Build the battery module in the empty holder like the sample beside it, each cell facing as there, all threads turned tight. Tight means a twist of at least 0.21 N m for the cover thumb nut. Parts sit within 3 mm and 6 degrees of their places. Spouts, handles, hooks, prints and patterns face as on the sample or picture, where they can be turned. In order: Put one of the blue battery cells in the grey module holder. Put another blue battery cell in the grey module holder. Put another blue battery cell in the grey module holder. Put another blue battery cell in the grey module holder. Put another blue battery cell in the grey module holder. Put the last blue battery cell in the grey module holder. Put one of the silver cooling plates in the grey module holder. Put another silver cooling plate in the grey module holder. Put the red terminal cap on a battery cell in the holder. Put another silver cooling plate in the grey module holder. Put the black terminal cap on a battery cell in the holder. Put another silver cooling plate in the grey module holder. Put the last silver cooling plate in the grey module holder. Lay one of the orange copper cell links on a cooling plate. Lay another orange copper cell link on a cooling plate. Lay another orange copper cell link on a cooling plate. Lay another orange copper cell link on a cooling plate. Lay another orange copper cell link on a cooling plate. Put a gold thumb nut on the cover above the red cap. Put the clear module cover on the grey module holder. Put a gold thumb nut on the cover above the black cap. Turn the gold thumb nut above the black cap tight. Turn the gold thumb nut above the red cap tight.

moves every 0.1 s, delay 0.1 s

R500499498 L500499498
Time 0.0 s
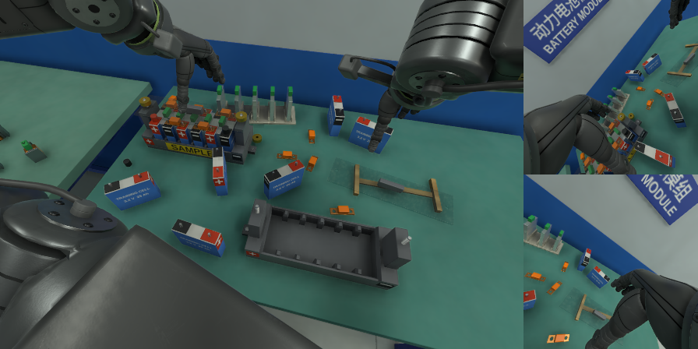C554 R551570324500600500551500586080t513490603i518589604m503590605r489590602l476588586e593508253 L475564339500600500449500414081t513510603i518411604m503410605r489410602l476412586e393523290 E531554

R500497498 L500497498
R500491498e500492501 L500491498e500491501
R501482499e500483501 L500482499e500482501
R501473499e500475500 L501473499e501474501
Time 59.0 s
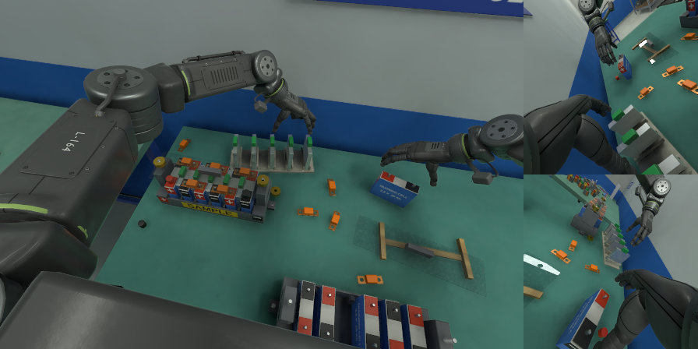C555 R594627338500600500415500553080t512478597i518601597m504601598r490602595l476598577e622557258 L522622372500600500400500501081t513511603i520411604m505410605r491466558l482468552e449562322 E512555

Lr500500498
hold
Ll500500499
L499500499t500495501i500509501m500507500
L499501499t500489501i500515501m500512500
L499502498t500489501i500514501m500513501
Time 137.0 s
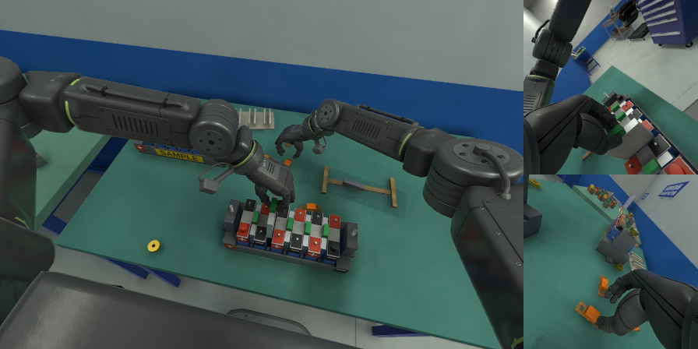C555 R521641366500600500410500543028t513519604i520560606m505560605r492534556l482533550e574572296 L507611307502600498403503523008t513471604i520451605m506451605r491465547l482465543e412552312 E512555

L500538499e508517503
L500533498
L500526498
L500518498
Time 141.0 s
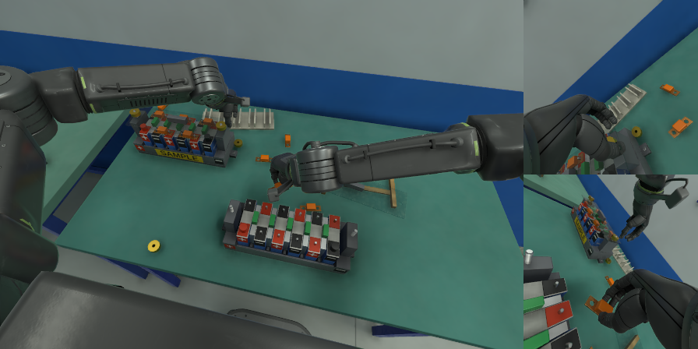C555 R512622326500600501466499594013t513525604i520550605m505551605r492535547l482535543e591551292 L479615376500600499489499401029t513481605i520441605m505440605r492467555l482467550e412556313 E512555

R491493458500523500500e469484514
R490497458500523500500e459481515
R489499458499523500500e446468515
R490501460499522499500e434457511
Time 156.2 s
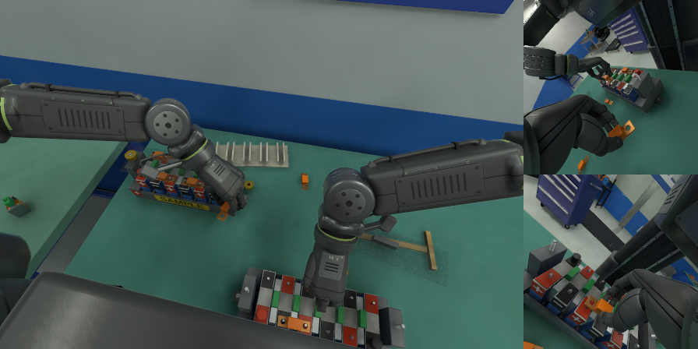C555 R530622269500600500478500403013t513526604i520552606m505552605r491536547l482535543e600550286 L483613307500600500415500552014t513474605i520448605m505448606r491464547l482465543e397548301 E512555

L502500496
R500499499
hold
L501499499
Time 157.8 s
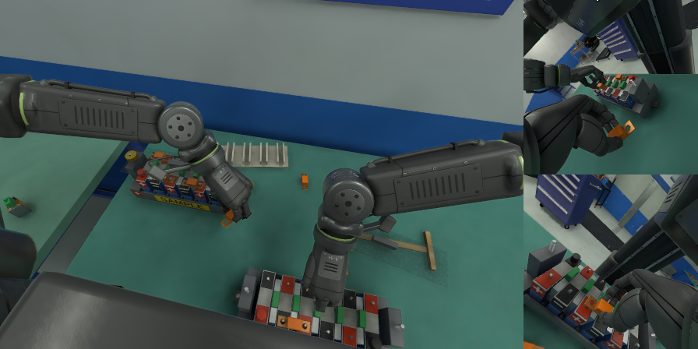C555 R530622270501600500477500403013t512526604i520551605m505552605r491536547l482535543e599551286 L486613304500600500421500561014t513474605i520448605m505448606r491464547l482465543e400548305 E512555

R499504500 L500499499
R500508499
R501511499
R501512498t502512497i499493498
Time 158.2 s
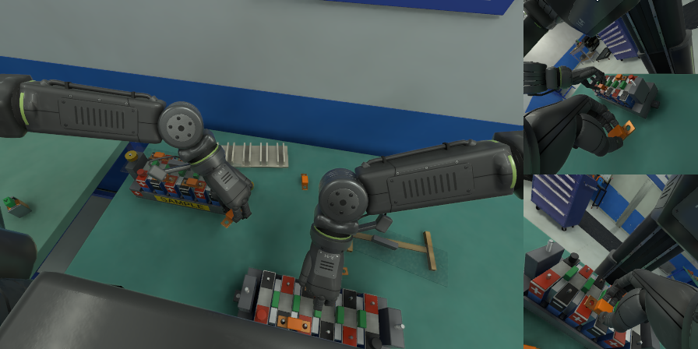C555 R529624270503600498474499403013t512526604i520551605m505552605r491536547l482535543e598552287 L486613304500600500421500561014t513474605i520448605m505448606r491464547l482465543e401548305 E512555

R500510499t501505499i499497499m500498499
R500506499t500499500i500501500m500501500
hold
Rt500499500i500502500m500502500
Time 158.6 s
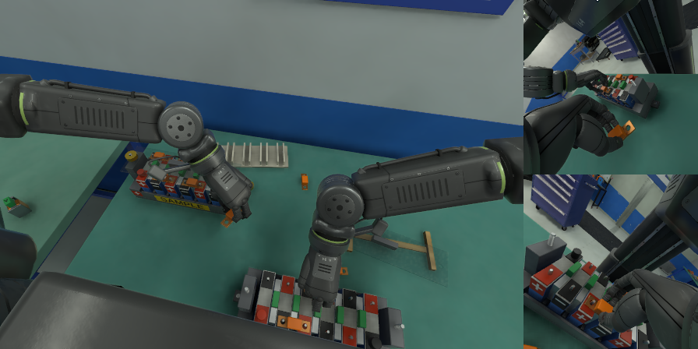C555 R529627270503600498474499403015t512525604i520552605m505553605r491536547l482535543e598554288 L486613304500600500421500561014t513474605i520448605m505448606r491464547l482465543e400548305 E512555

R500495499t500499500i500502500m500502500
R500489499
R501481505501503500500
R501475513501507500500i500502500r500500503l500500502e508483494
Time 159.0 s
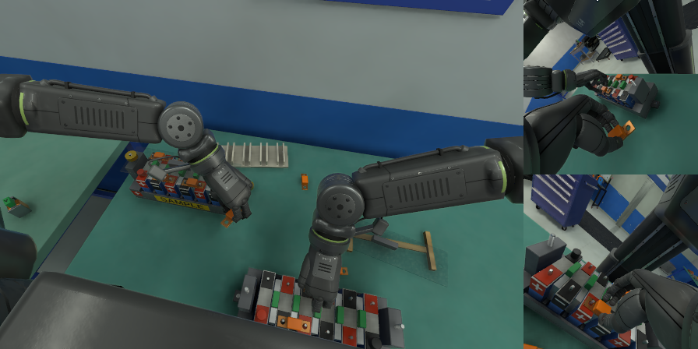C555 R529626270503600498474499403018t512523604i520554605m505555605r491536547l482535543e598553287 L486613304500600500421500561014t513474605i520448605m505448606r491464547l482465543e400548304 E512555

R502482525501513500500t501496500i500505500m500504500r500499503l500499503e509486493 L502500497500502500500
R503495535500517500500r500498506l501498505 L503500495500504500500
R504507542500520500500r500499503l500499503 L507500491500509500500
R504513545501522500500r500500503l500500503 L511500486500514500500
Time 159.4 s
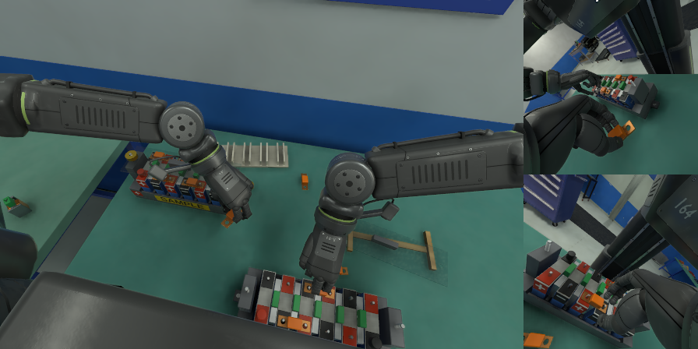C555 R530620278503600498462500408025t512520604i520558605m505558605r491535551l482533546e601549286 L486613303500600500422500563014t513474605i520448605m505448606r491464547l482465543e401548305 E512555

R504514547502523500500r500500502l500500501e503509498 L515501482500519500500
R504514547502523500500l501500501e501508499 L516501479500522500500
R504514547502523500500r500500502l501500501e500509500 L517501477500523500500
R504514547502523500500e497510502 L517501477500523499500e534500519
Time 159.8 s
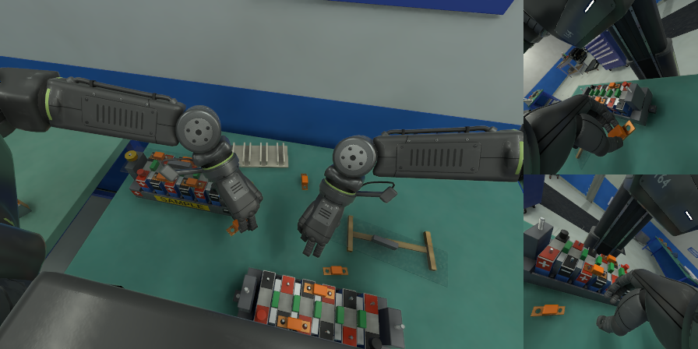C555 R531624294502600498439500421027t513519604i520559605m505559605r491534554l482533549e602552284 L490613298500600500436500577014t513474605i520448605m505448606r491464547l482465543e408548310 E512555

R503514547501524500500r500500501l500500501e496510503 L517501477500523499500
R503514547501524500500e494510504 L517501477500523500500
R503515547502523500500e492513505 L517501477500523500500
R503514547502523500500e490513506 L517501478500524500500
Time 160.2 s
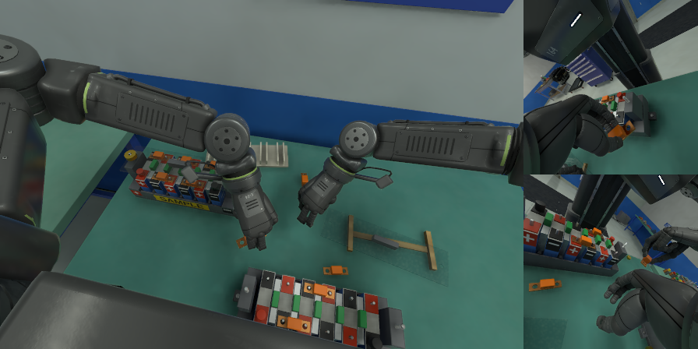C555 R532629311502600498419500441027t513519604i520559605m505559605r491534555l482533550e601555285 L496613290500600500461500592014t513474605i520448605m505448606r491464547l482465543e420547317 E512555

R503515547502523500500e488514507 L517502478500524500500
R503514547502523500500e487513507 L517502477500523499500
R503514547502523500500e485514508 L517501477500523499500
R503514547502523500500e482514510 L517501477500523499500
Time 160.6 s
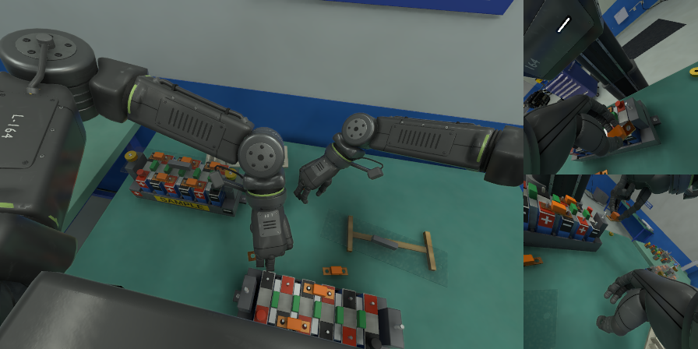C555 R533635328501600498406501466027t513519604i520559605m505559605r491534555l482533550e597561287 L502615283500600500489500599014t513474605i520448605m505448606r491464547l482465543e434549321 E512555

R502514545502523500500e482515508 L516505478500522500500
R502513542501521501500e480514508 L514511481500520500500
R502510534501517500500 L510517486500514500500
R501507524501512500500 L505519492
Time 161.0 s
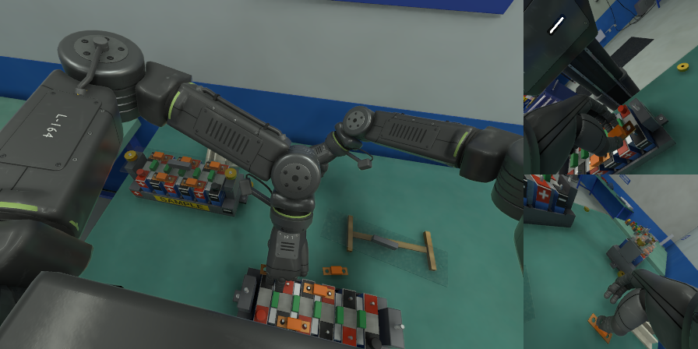C555 R534639344501600499400500492027t513519604i520559605m505559605r491534555l482533550e591565290 L508616275500600500515500599014t513474605i520448605m505448606r491464547l482465543e449551323 E512555

R499504513501507500500 L501515496
R499502505501504500500
R499500501
hold
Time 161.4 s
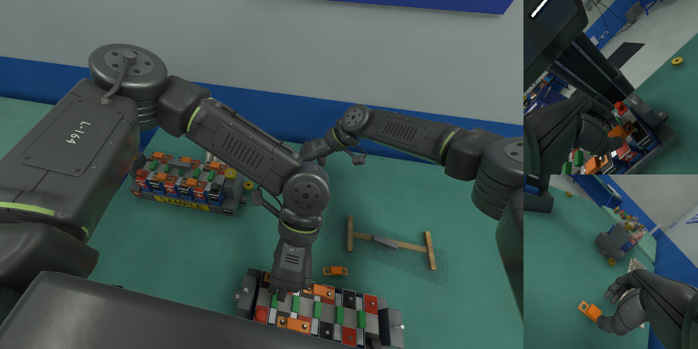C555 R535641350500600499400500504027t513519604i520559605m505559605r491534555l482533550e587567292 L509622273500600500522500598014t513474605i520448605m505448606r491464547l482465543e454555323 E512555

hold
L500499500500501500500
hold
R498502498 L498500500499501500500
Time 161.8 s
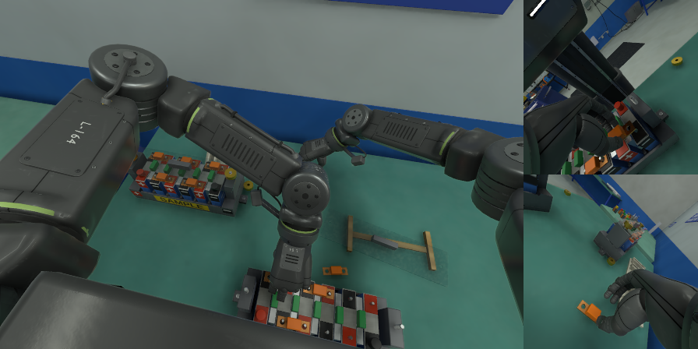C555 R534641351500600500400500504027t513519604i520559605m505559605r491534555l482533550e587567292 L509622274500600500522500598014t513474605i520448605m505448606r491464547l482465543e453555323 E512555

R498507498501499500500 L497502499498501499500
R497514498 L496505499
R498521498 L497509499
R498522498 L499511500499500500500
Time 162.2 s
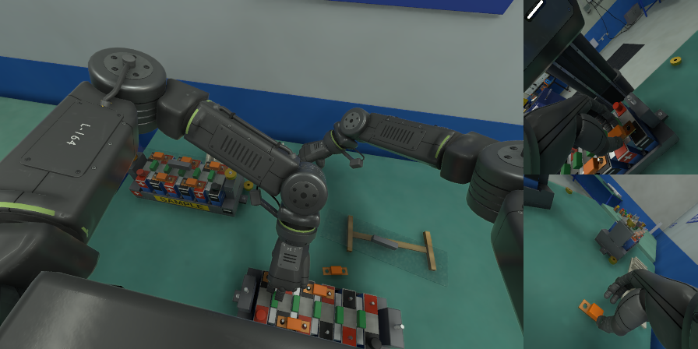C555 R534645351500600500400500503027t513519604i520559605m505559605r491534555l482533550e586569292 L509623274501600498523502597014t513474605i520448605m505448606r491464547l482465543e453556323 E512555

R499519498t500501500i500499500m500500501 L500512499t501487496m499506498
R500511499t500505500i500495500m500496501 L500509499t501494498i500503499m500503499
R500506499 Lt500501500i500499500m501500500
Rt500505500i500494500m500494500 L499502499t500501500m500499500
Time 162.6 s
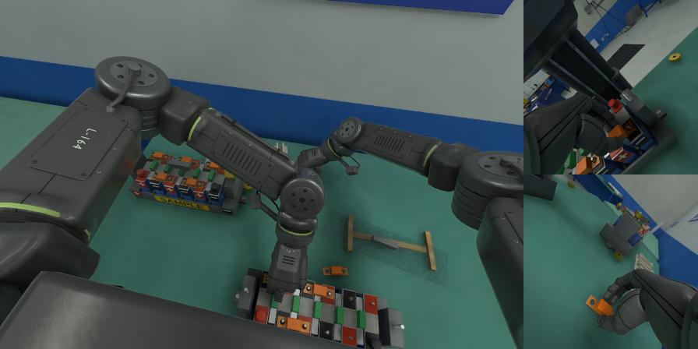C555 R534651350500600500400500503022t513522604i520557605m505557606r491534555l482533550e584574291 L509627274501600497523503597015t513475605i520448605m505448606r491464547l482465543e453559323 E512555

Rt500504500i500494500m500494500 Lt500501500i500498500m500498500
Rt500504500i500494500m500494500 L499497499t500502500i500497500m500497500
Rt500501499i499498499m500499499 L500491499t500503500i500497500m500496500
Rt500507498i499498499m500498498r500500499 L505482500m500496500
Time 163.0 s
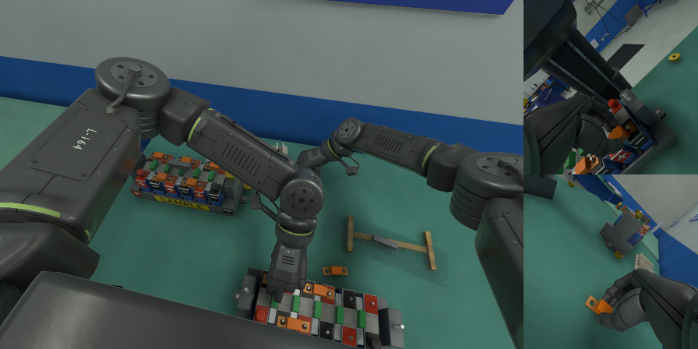C555 R534651351500600500400500503015t513524605i521551606m506552606r491534555l482533550e583574292 L509627274501600497523503597019t513477605i520445605m506446606r491464547l482465543e453559323 E512555

Rt501513496i499496498m500496497r500500497l501500498 L512474502500498500500t500500499i500501500m500499500r500500501l500501502e505485501
R500494498t501515496i499494498m499494498 L524477506501496500500t500503500i500497500m500496500r500502505l500501504e515486500
R500487498t502513496m499494498 L536488509501493501500r500501504e526495498
R503473500500501500500i499493498m499493498r500500498l501500498e509481501 L546500512501492501500e533503496
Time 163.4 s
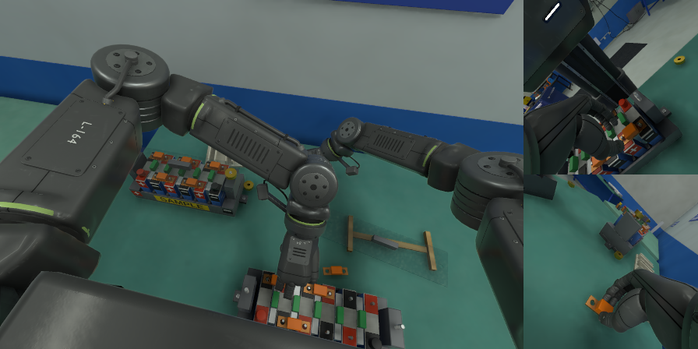C555 R534651350500600500400500503013t512526604i520552605m505552605r491534553l482533548e584574292 L514619275501600498521502598025t513480605i520443605m506442606r491465550l481466545e455555323 E512555

R508460502500503500500r500500498e516472499 L553507513501491500500t500501500r500502503l501501503e537509493
R520451506500508500500r500500498l500500498e522467496 L556511514501490500500e539512492
R532449510500514500500e527468491 L556516514502490500500r500501503e542516488
R542450513500518500500t501513496m500494497r500500498l500500498e527470488 L550522513502491500500l500500502e536524487
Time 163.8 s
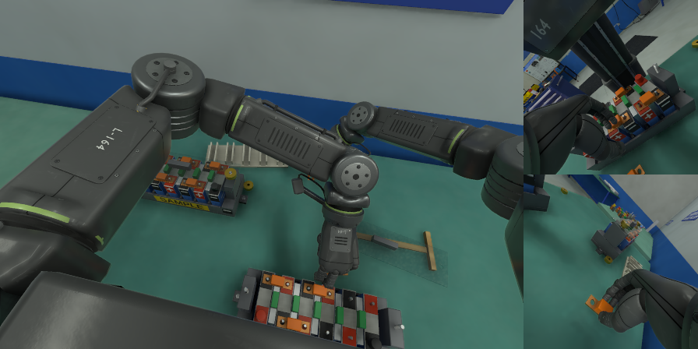C555 R538637352500600501400500509013t513526604i520552605m505552606r492534551l482533546e589565291 L532622280500600498510502600028t512481605i520441605m505440606r491467553l482467548e467557321 E512555

R546452515500520500500e525472487 L541529511502493499500e529535485
R545455515500520500500e521475487 L527535507501495499500r500499501e517544485
R541458515500519500500r500501498l500501499e517478489 L514539503501497499500e508547485
R533466512500516500500e511483491 L504536501e501538488
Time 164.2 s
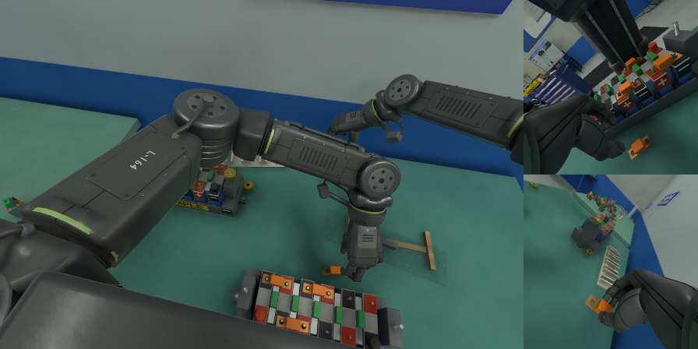C555 R553621357500600501405500532013t513526604i520552605m505552605r492534549l482533544e598555286 L545632284499600499502501600028t512481605i520441605m505440606r491466555l482467550e478567316 E512555

R523475508500511500500 L499528499
R513485504500507500500 L498516499
hold
Rt500513496r500501499l500501499 L499502499
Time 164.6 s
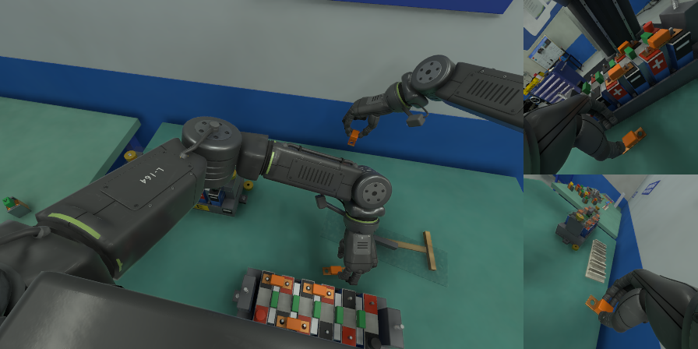C555 R562613361500600501411500545013t513526604i520552605m505552605r492535548l482534544e602550283 L546641285500600500501500600028t512481605i520441605m505440606r491466555l482467550e479578313 E512555

hold
hold
hold
hold
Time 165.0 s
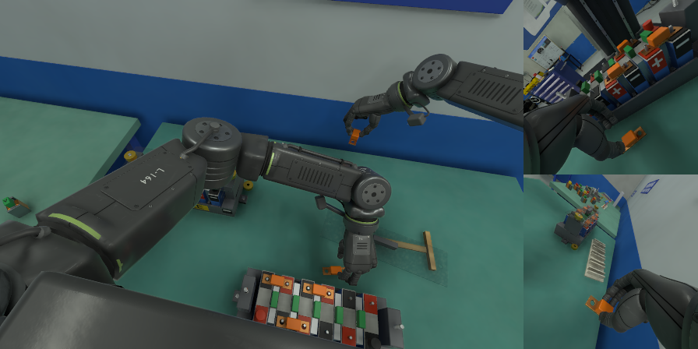C555 R562613361500600501411500545013t512526604i520552605m505552605r492536547l482535543e603549283 L546641284500600500501500600028t512481605i520441605m505440606r491466555l482467550e479578313 E512555

hold
R497499499 L497500500
hold
hold
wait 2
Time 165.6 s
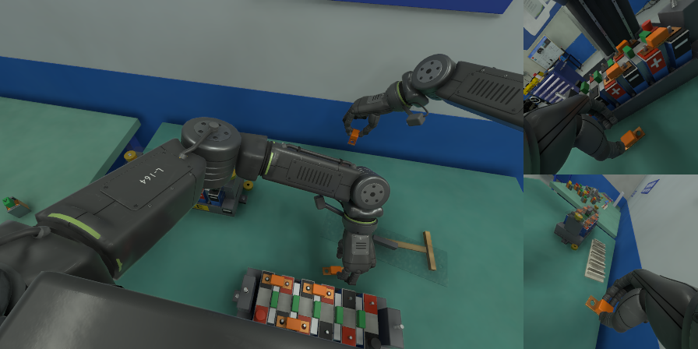C555 R562613361500600501411500545013t512526604i520552605m505552605r492536547l482535543e602549283 L546641285500600500501500600028t512481605i520441605m505440606r491466555l482467550e478578313 E512555

L499503499
L499509499e500511495
L499516499e500519492
L498521498
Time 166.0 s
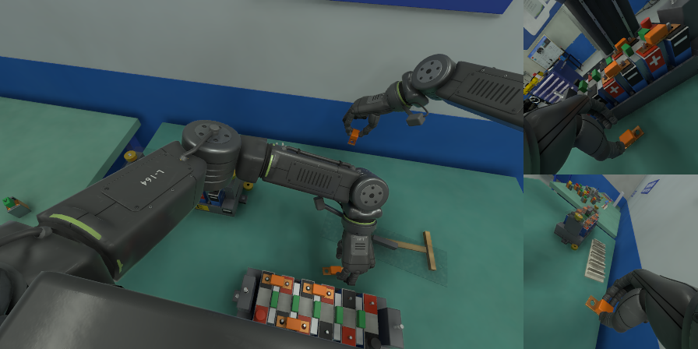C555 R562613361500600501411500545013t512526604i520552605m505552605r492536547l482535543e602549283 L546644285500600500501500600028t512481605i520441605m505440606r491466555l482467550e478579312 E512555

L498521498
L498516498t500496500i500503500m500504500
L499510499t500494500i500505500m500506500
Lt500494500i500505500m500506500
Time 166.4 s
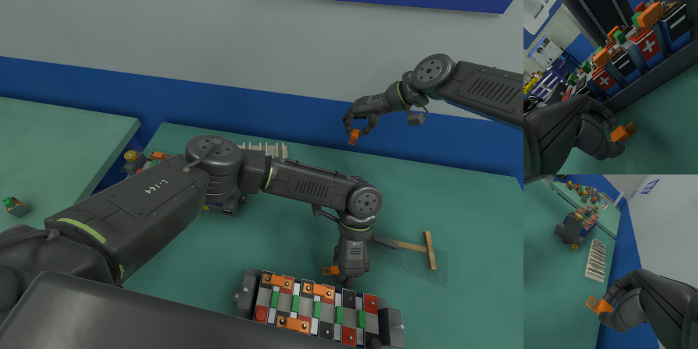C555 R562612361500600501411500545013t512526604i520552605m505552605r492536547l482535543e602549283 L546650284500600500501500600025t513479605i520442605m505442606r491466555l482467550e478585310 E512555

Lt500495500i500505500m500506500
Rt502513496 Lt500495500i500505500m500506500
Lt500499500i500506500m500502499
Lt500495498i500502499m500503498
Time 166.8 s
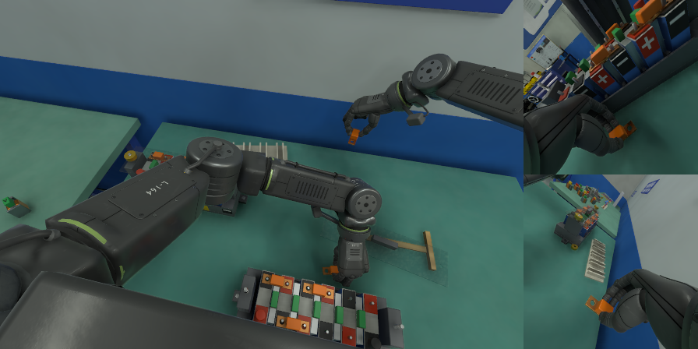C555 R562612361500600501411500545013t512526604i520552605m505552605r492536547l482535543e602549283 L546651284500600500501500600016t513475605i520448606m506448606r491466555l482467550e479585309 E512555

Lt501489496i499503498m499504497r500500499l501500498
Lt502483494i499505497m499506497r500500497
L499494499t502485495
L499487499t501486496i499507498m500507497l501500498
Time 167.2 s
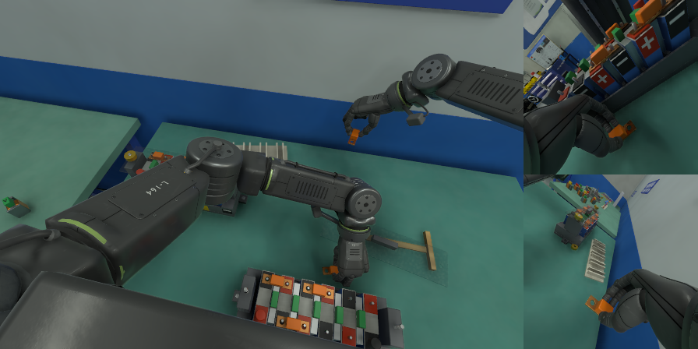C555 R562613361500600501411500545013t513526604i520552605m505552605r492536547l482535543e602549283 L546651284500600500501500600014t513474604i520447605m505448605r491466553l482467549e479585309 E512555

L499474499t501487496r500500498
L498462499r500500498l501500498
L499451499e496476512
L499445497499501500500r500500498l500500498e498471512
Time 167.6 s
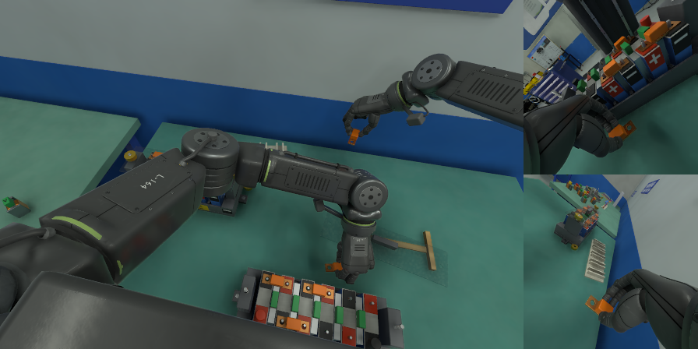C555 R562612361500600501411500545013t513526604i520552605m505552605r492536547l482535543e602549283 L546641284500600500501500600014t513474604i520448605m505448605r492466551l483467546e477582311 E512555

L501446489499503500500e504463511
L502451479500506500500e512466506
L504461466500510500500r500499498l500499498e517473500
L505471458500512500500
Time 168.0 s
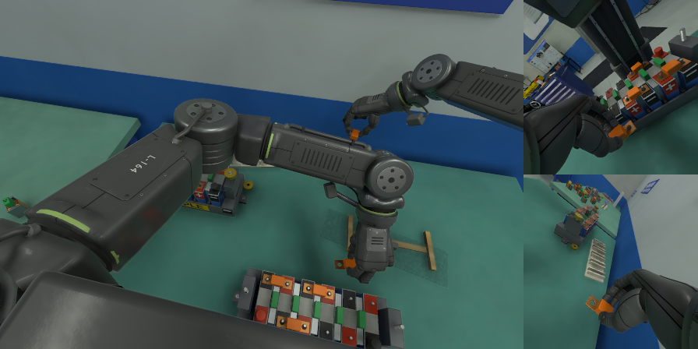C555 R562613361500600501411500545013t513526604i520552605m505552605r492536547l482535543e603549283 L547623280500600500505500600014t513474604i520448605m505448605r492466550l482467545e478571315 E512555

L505485457500512500500
L504497463500510500500
L502507476500507500500
L500512488m500507498r500499499l500499500
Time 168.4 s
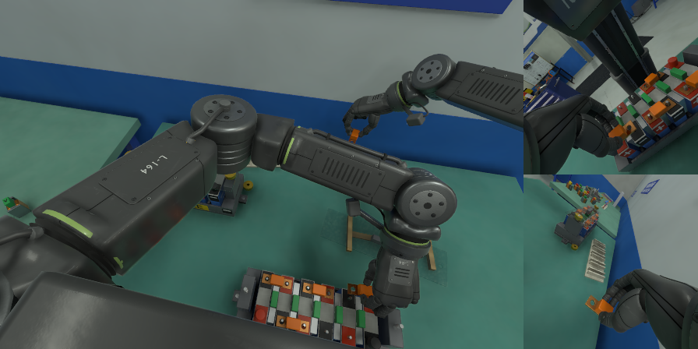C555 R562613361500600501411500545013t513526604i520552605m505552605r492536547l482535543e602549283 L548618268500600501518499598014t513474604i520448605m505448605r492466548l482466543e486567313 E512555

hold
L499505499
hold
hold
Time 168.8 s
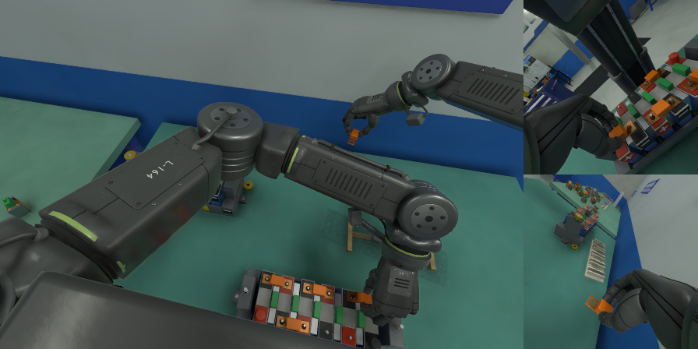C555 R562613361500600501411500545013t513526604i520552605m505552605r492536547l482535543e602549283 L549622265500600500521500598014t513474604i520448605m506448606r492465547l482465543e488569311 E512555

hold
L498500499498500499500
L498501500496500498500
L498505500495499498500
L498510500496499498500
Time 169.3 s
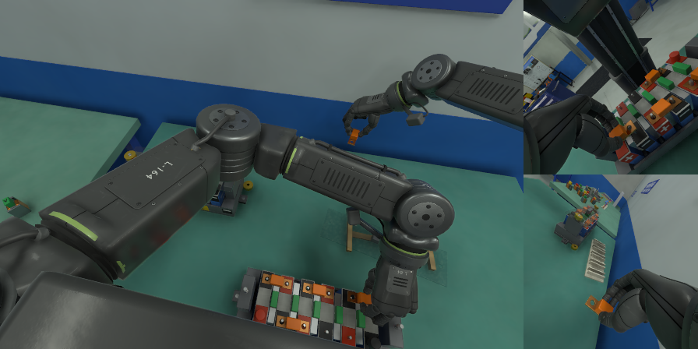C555 R562613361500600501411500545013t513526604i520552605m505552605r492536547l482535543e602549283 L549622265501600498521502598014t513474604i520448605m506448606r492465547l482465543e487570311 E512555

L498513499
L499512499499500499500t501490498i499505499m499505498r500499500
L499508499t500497499i500502499m500502499r500499500
L499504499t500501500i500499500m500499500r500501500
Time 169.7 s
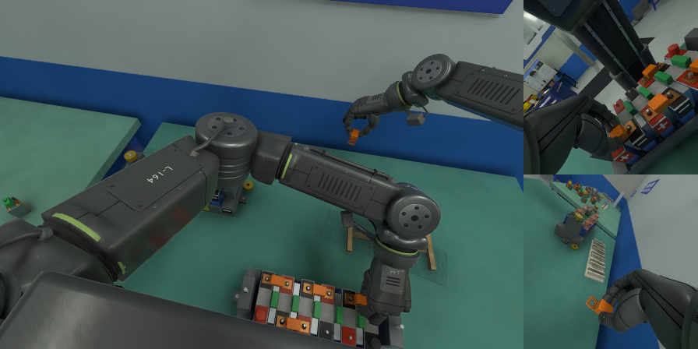C555 R562613361500600501411500545013t513526604i520552605m505552605r492536547l482535543e602549283 L549626265503600495520505598014t513474605i520448605m506448606r492464547l482465543e485574311 E512555

Li500498500r500501500
Lt500501500i500497500m500498500
L499494499t500501499i500497500m500497500e499494502
R499499498 L497487500i500497500
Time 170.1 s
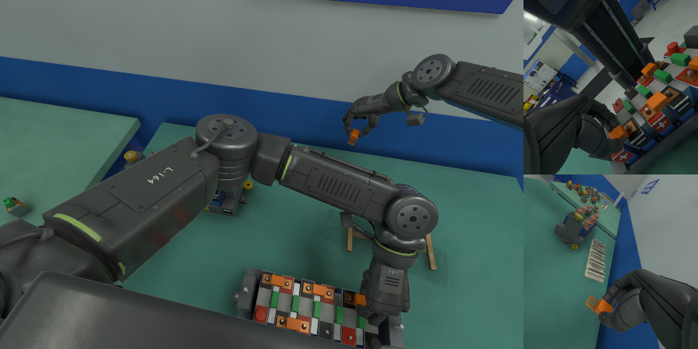C555 R562613361500600501411500545013t513526604i520552605m505552605r492536547l482535543e602549283 L549627265503600494520505598018t512476605i520447605m506447605r492465547l482465543e485574311 E512555

R497499496500502500500 L491476503500498500500m500497500r500500501l500500501
R494500492500505500500 L483471507500496500500t500503500i500497500m500496500r500500503
R489500486500510499500 L469475514500492501500t500508501i500492501m500492500r500501503l500502504e465484520
R485501480500515499500 L457485519500489501500t500508501i500492501m500492500r500501506l500501503e453479523
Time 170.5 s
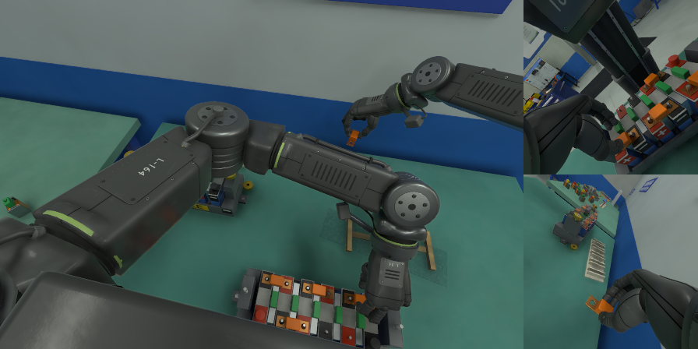C555 R561613359500600501412500548013t513526604i520552605m505552605r492536547l482535543e603549283 L545619267503600495517505598024t512478604i520443605m506442606r492465549l482465544e482571313 E512555

R482502475500519500500 L447493523500487501500i500494500r500501504e440479523
R480503472500522500500 L443497526500485501500t500503500r500500504l500500501e433483518
R479503470500523500500e496461494 L441498526500485502500m499500500l501501502
R479503470500523500500i498493497m500495498e485456500 L441498527501485502500l501501502
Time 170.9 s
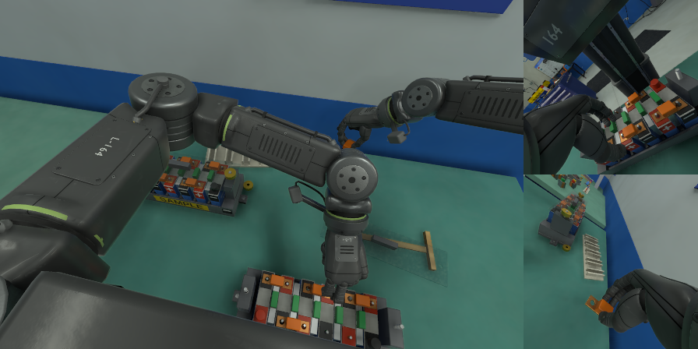C555 R555614351501600501426500567013t513526604i520552605m505552605r492536547l482535543e606540279 L528616275503600495501504600038t512485605i520436605m506435606r492466554l482467547e463564321 E512555

R480503471499522501500e479461504 L444499525501486502500l501501502
R481502472499520501500 L447499524501486502500l500500501
R480503472499520501500 L448499524500486502500l500500501
R480503472500522501500e514521496 L446499525501486502500
